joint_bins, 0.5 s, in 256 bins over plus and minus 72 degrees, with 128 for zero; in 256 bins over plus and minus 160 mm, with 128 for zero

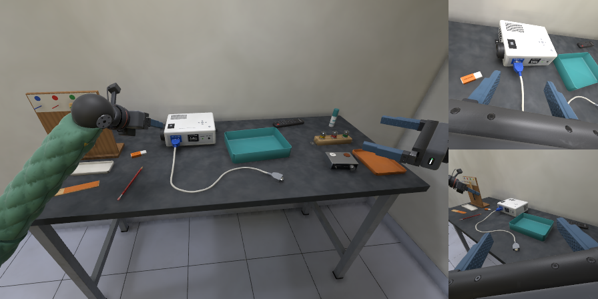R joints 3 35 39 139 -93 72 -25, 552 -429 274, 79 59 -14, 61 -76 22, 110. L joints 44 38 -29 122 -136 80 33, 802 174 197, 73 -37 -57, -37 -92 13, 76. Torso joints 552. Camera 152 -7 532, 82 -9 -57, -11 -99 0

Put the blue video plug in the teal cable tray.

128 128 128 128 128 128 128 255 138 111 109 107 102 150 146 139 128
